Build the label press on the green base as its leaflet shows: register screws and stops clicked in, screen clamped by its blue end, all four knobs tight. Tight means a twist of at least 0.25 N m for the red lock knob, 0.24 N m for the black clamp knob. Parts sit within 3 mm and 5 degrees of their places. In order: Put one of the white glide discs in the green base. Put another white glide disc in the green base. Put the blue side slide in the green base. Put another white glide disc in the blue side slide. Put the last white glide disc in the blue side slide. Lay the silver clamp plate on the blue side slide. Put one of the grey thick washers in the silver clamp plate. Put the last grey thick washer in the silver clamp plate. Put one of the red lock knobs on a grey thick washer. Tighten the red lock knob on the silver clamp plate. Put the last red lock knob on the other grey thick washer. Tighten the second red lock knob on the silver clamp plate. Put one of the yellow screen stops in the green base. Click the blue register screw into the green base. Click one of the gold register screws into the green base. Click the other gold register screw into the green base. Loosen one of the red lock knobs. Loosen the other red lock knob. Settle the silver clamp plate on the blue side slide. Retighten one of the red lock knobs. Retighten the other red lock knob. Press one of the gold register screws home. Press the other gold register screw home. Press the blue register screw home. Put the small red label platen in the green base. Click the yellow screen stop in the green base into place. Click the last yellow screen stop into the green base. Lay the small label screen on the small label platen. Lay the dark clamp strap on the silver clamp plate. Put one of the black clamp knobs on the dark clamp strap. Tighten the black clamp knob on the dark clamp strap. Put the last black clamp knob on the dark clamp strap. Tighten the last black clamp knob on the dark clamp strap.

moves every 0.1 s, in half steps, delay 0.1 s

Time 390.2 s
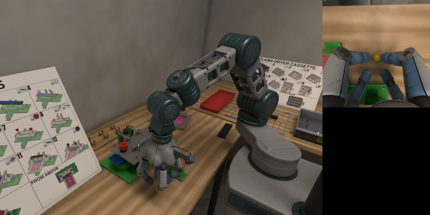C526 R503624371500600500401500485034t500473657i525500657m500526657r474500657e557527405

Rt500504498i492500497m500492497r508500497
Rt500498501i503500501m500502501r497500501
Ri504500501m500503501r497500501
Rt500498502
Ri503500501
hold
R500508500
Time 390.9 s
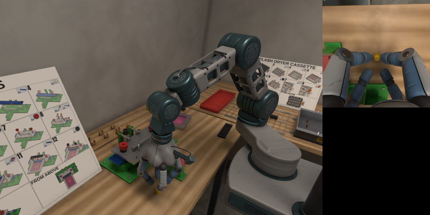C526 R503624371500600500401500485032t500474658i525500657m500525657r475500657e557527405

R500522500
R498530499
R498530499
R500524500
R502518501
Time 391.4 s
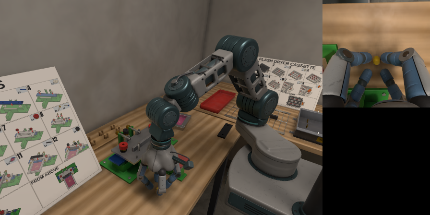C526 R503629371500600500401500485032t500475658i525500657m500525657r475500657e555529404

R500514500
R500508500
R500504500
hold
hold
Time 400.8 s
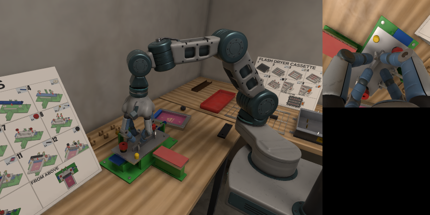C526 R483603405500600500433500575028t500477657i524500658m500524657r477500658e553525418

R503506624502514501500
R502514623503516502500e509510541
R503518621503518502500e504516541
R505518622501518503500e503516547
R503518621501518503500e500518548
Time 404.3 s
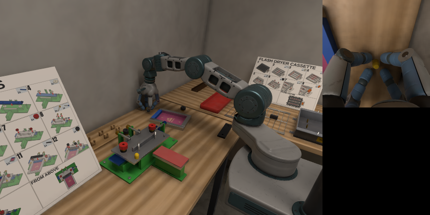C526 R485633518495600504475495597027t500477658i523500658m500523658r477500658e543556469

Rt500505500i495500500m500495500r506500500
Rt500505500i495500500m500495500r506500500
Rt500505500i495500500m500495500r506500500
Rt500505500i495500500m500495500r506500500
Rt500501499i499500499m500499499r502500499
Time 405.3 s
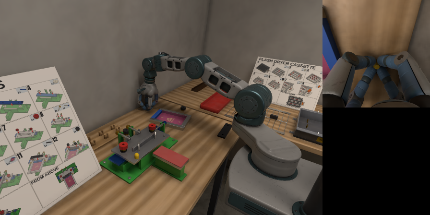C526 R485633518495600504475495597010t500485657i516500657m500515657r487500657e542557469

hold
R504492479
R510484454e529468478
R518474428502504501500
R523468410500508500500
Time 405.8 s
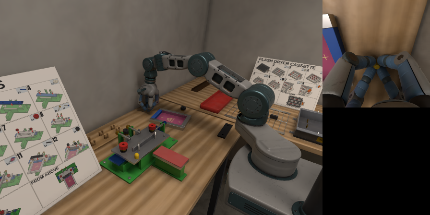C526 R487631512495600504475494597010t500486657i516500657m500515657r487500657e545553467

R523462394498514499500
R526460386498520499500
R527460384498528499500
R527460384497532498500
R526460383497534498500
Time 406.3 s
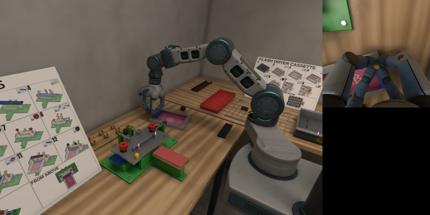C526 R494621483495600506493494600010t500486657i516500657m500515657r487500657e558535451

R527460384497536498500e544458443
R528460383497536498500e542466446
R527460381497536498500
R526460383498532499500
R526462383498528499500
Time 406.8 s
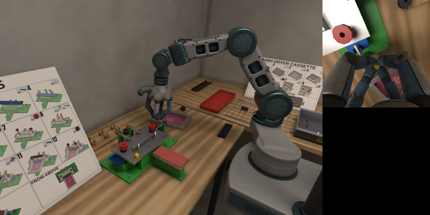C526 R501610452497600506525495597010t500486657i516500657m500515657r487500657e569524436

R525468388498522499500
R522478400498516499500
R516496424
R510512452
R505512477
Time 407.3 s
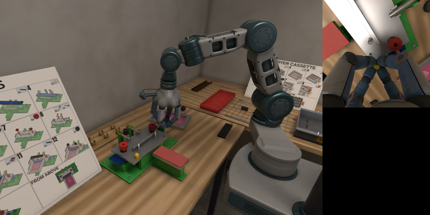C526 R507605427498600506539496592010t500486657i516500657m500515657r487500657e577518426

hold
R500500500498500499500
hold
hold
R498510499
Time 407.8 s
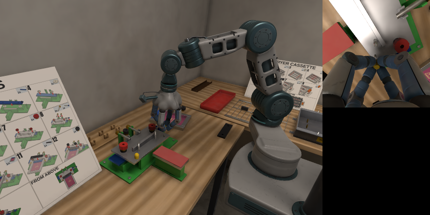C526 R508606425499600505539496592010t500486657i516500657m500515657r487500657e577518425

R499518497
R499520497
R498516499
R500512500
R500510500
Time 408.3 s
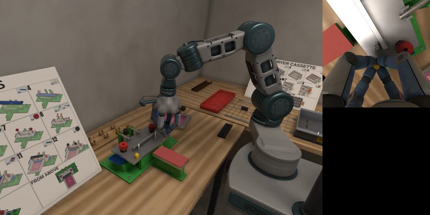C526 R507610425499600505539496592010t500486657i516500657m500515657r487500657e575519425

hold
hold
hold
R500502500
R500506500
R500508500t500509496i482500490m501484492
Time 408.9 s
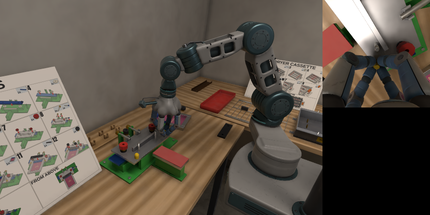C526 R507612425498600505539496592010t500486657i516500657m500515657r487500657e575519425

R502508501m501484492
R502508501m501484492
R500510500m501485491
R500508500m501485491
Rm501485491
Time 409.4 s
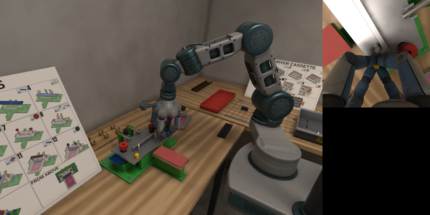C526 R508614425499600505539496592010t500485657i516500657m500515657r487500657e574519425

Rm501485492r516500491
Rm501485492
Rm501485492
R500502500t500515492i474500484m501477486r524500485
R500506500t500519489i469500479m501471481r530500480
R500510500t500519488i468500478m501471480r531500479
R500512500m501471480
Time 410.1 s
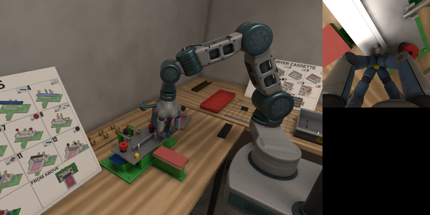C526 R508615425498600505539496592009t500486657i516500657m500514656r487500657e574520425

R500516500m501471480
R500520500m501471480
R500522500m501471481
R497500501t500520488i469500479m500471480r531500478
hold
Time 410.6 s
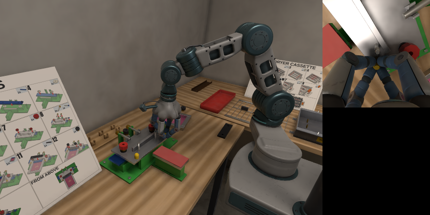C526 R508615425498600505539496592009t500486656i516500657m500514656r487500657e574520425

hold
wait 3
R500500500
hold
hold
hold
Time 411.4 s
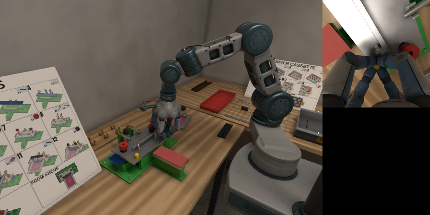C526 R508615425499600505539496592010t500486656i516500657m500514656r487500657e574520425

Rt500517490i473500483m500475484r527500482
Rt500507496i488500494m500489494r512500493
Rt500499500i501500500m500501500r499500500
Rt500497500i503500500m500503500r497500500
Rt500496500i504500500m500504500r496500500
Rt500494500i506500500m500506500r491500500
Rt500495501i504500500m500506501
Rm500504501r495500500
hold
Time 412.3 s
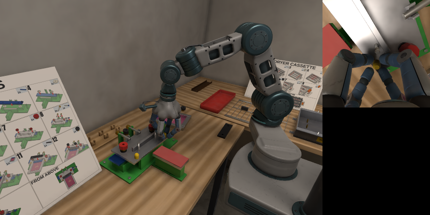C526 R508615425498600505539496592024t500479657i522500657m500521657r478500657e574520425

R503488502
R508476505t500499500
R522470517497502498500
R540472530492502497500
R545480534492500497500
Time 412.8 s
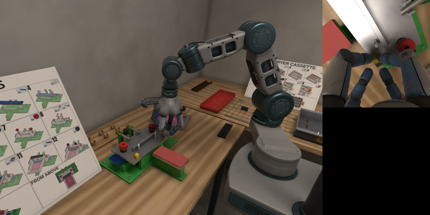C526 R510611426499600504539497592026t500477657i523500657m500523657r477500657e577518426

R540488526
R522494514498500499500
hold
hold
hold
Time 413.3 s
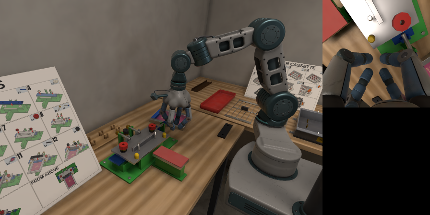C526 R518608432500600500539500592027t500477657i523500657m500523657r477500657e585516429

hold
hold
Rt500493503i511500504m500507503r489500504
Rt500472507i533500508m500528507r467500508
Rt500452505i574500497m500552505r426500497
Rt500446498i580500485m500560497r421500484
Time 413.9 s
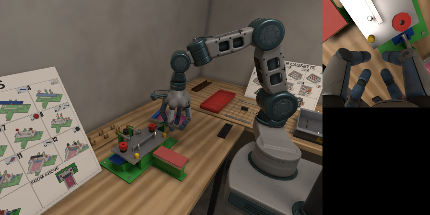C526 R518608432500600500539500592046t500466661i535500662m500532661r465500662e585516428

Rt500458493i559500480m500545493r441500480
Ri530500484
Ri513500490r486500490
Ri507500494r491500493
R502500501t500501500i506500495m500501500
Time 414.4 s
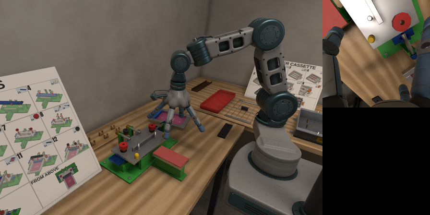C526 R518608432500600500539500592160t500407658i616500645m500592658r384500645e585516428

R501490510t500501500i506500495r494500495
R501480524
R501482550t500499500i503500497
R502494578
R503506602501500503500
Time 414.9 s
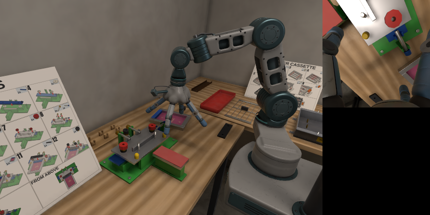C526 R518605437500600500539500592160t500408657i623500639m500593658r376500639e585516430

R503512614503500507500
R505516618505500508500
R504520615505500508500
R503524616505502508500e494526542
R504530615505502508500
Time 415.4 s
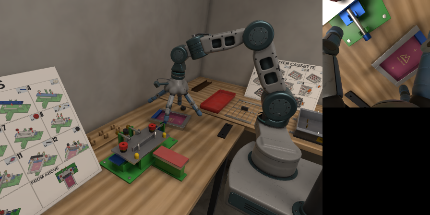C526 R518608467495600502539500592160t500407657i624500638m500593658r376500638e584518439

R504540600503500507500
R501550584504500505500
R500552555
R501546524
R500530504
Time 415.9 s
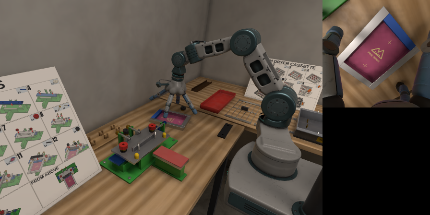C526 R519619491491600504540500592160t500407657i624500638m500593658r376500638e580526451

R498512499
hold
hold
hold
R500516500
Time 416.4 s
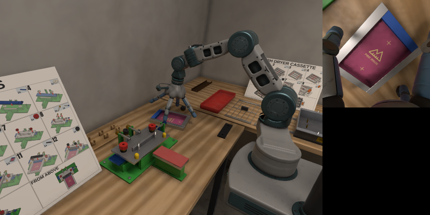C526 R519623492491599505540500592160t500407657i624500638m500593658r376500638e579528452

R500532500
R499536502
R498530499
R500524500
R500518500
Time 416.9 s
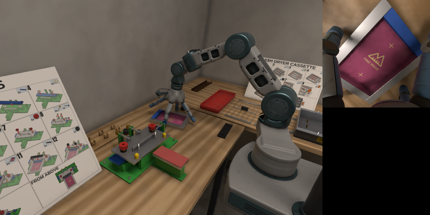C526 R519630492491599504540500592160t500407657i624500638m500593658r376500638e576530453

R500512500
R501508498
hold
R500500500
hold
Rt500505500m500495500
hold
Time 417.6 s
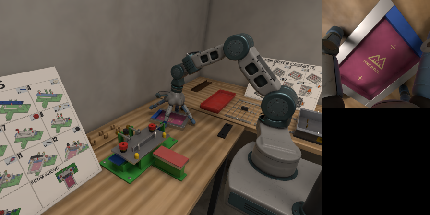C526 R519633492491599505540499592160t500407657i624500638m500593658r376500638e576531454

Rt500505500
Rt500505500m500497499
Rt500505500m500496500
Rt500504500m500496500
Rt500499500m500496500
Rm500499500
Rt500508502i499500501m500490503r501500501
Rt500518503i496500504m500477504r504500504
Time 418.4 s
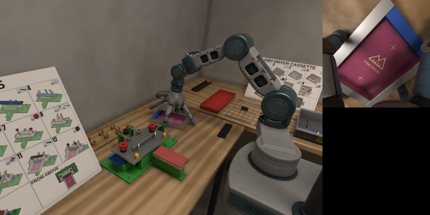C526 R519633492491599505540499592150t500415657i624500638m500584658r376500638e576531454

Rt500523502i493500506m500467503r507500506
Ri493500506r507500506
Ri493500505m500467503r507500505
Ri493500505r507500505
Ri493500505r507500505
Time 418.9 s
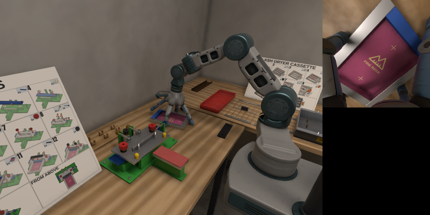C526 R519633492491599505540499592144t500419658i616500645m500583658r384500645e576531454

Ri493500505m500468503r507500505
Ri493500505r507500505
R500488500i494500504r506500504
R500468500499500502500i497500502r504500502
R498440492i499500500r501500501
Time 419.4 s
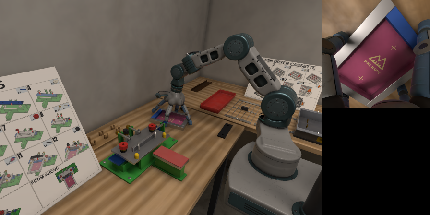C526 R519632492491599505540499592144t500419658i606500652m500583658r392500651e576531454

R498416477i501500499r502500501e526472474
R495412452500502500500i499500500r504500502
R493422422500506500500i497500502r502500501
R491438399499506497500i496500502r504500502
R491452385499508497500r506500503
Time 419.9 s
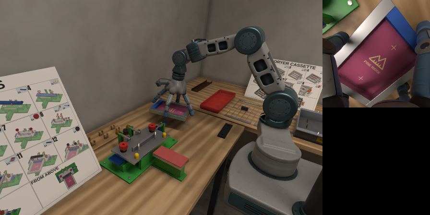C526 R518613482490599505542500591144t500419658i604500653m500583658r392500651e583522445

R490466379498508499500
R489476376498508499500i498500501r507500504
R488482378500510500500
R488484375500510500500i497500501r508500504
R489486376499510497500
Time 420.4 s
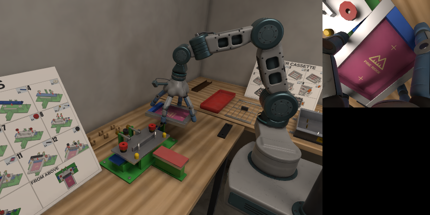C526 R515604451491599506549499587144t500419658i601500654m500583658r393500651e588515432

R489488376499508497500e493500467
R488490378498506499500e490504467
R491490378500506500500
R489494381500506500500
R489498388498504499500
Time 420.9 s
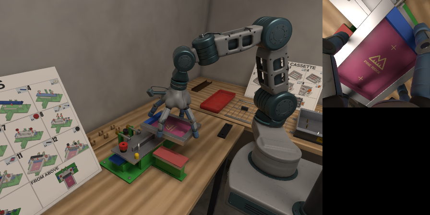C526 R513601418492599507556499583144t500419658i600500654m500583658r394500651e586515423

R492508409
R494520439
R497522467
hold
hold
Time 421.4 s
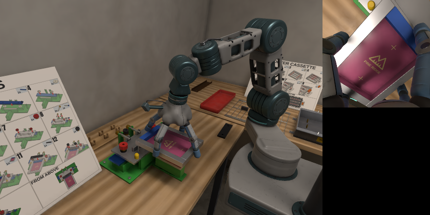C526 R511604397493599507558499582144t500419658i600500654m500583658r394500651e579516417

hold
hold
hold
R501506498501502503500
R502516497
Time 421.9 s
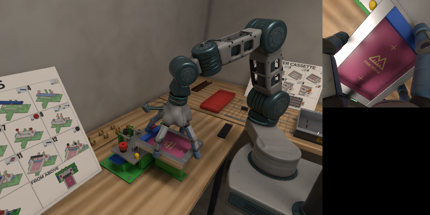C526 R511605397492599507558499582144t500419658i600500654m500583658r394500651e579516417

R503520495499502502500
R502518497499500502500
R500514500
R500508500
R500504500
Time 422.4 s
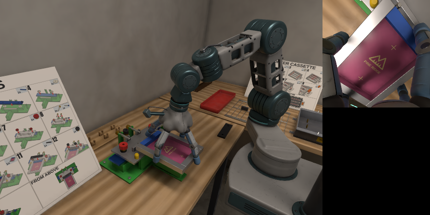C526 R512610396491599507558500581144t500419658i600500654m500583658r394500651e579517416

hold
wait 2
R500500500
R500506500
R499510502
R499510502
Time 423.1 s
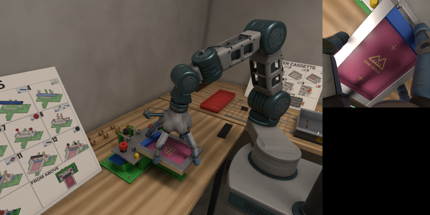C526 R512611396491599506558500581144t500419658i600500654m500583658r394500651e579517416

R497510501
R497510501
R500508500
R502508501
R502508501
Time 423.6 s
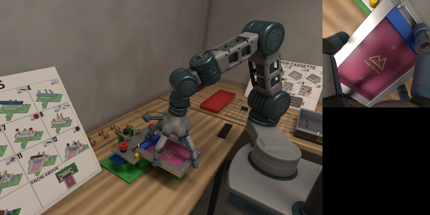C526 R511614396491599506558500581144t500419658i600500654m500583658r394500651e577518416

R500504500
hold
R500500500
hold
R500502500t500518502i498500501m500472503r505500503
Rt500508501i499500501m500488502r503500502
R500500500t500499500i500500499m500501500r501500500
Rt500497500i499500500m500502500r501500500
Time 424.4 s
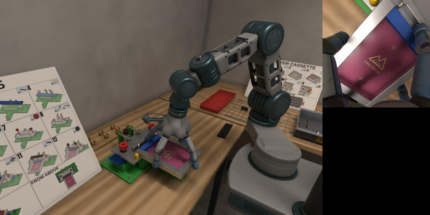C526 R511615396491599507558500581146t500419658i600500655m500584658r393500651e577518416

Rt500496500i499500500m500504500
Rt500491500i508500496m500507500r494500497
Rt500491500i515500491m500507500r491500494
Rt500495500i515500491m500504500r486500490
Ri515500490
Ri511500492r493500494
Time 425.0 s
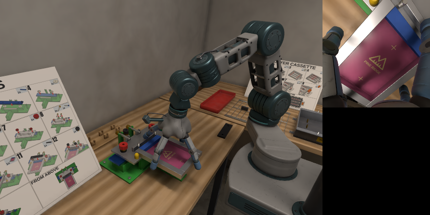C526 R511615396491599506558500581160t500407657i612500647m500593658r384500645e577518416

Ri507500494r496500497
R500484500i504500497
R502464501498500499500
R515448514495500492500
R532444532490500486500i501500499
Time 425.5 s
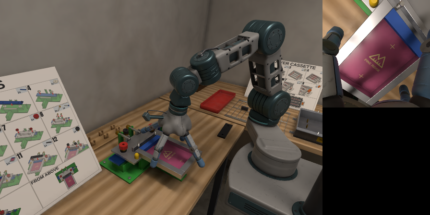C526 R511611396491599506558501581160t500408658i623500639m500593658r376500638e578517416

R539458539490500486500
R539478539494502491500
R527492525
R512498510499500497500
hold
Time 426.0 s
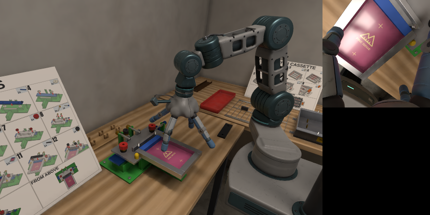C526 R520603404499600500559501581160t500408658i624500638m500593658r376500638e587514422

hold
hold
Ri498500502r502500502
Rt500499500i490500508r510500508
Ri479500515m500501500r521500515
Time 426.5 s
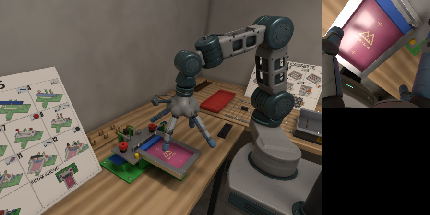C526 R520603405500600500559500581160t500408658i623500639m500593658r377500639e587514422

Rt500499500i474500516r526500516
Ri479500512r521500512
Ri488500506r512500506
hold
hold
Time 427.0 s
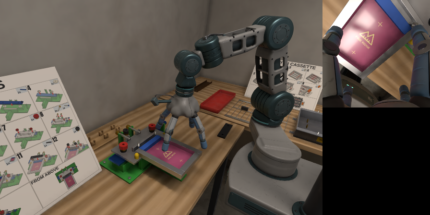C526 R520603405500600500559500581160t500406657i595500657m500594658r405500657e586514422

Rt500502500i496500500m500497500r504500500
Rt500512500i487500500m500488500r513500500
Rt500512500
Rt500511499i489500499m500490499r511500499
Rt500511499i489500499m500490499r511500499
Rt500512500i488500500m500489500r512500500
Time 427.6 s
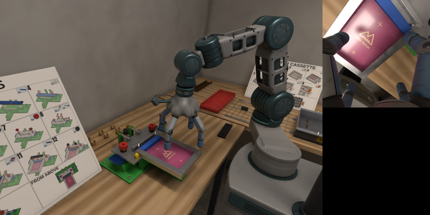C526 R520603405500600500559500581140t500421657i580500657m500581658r420500657e587514422

Rt500513500i487500500m500489500r512500500
Rt500513500i487500500m500488500r513500500
Rt500512500i488500500m500489500r512500500
Rt500512500i488500500m500489500r512500500
Rt500512500i488500500m500488500r512500500
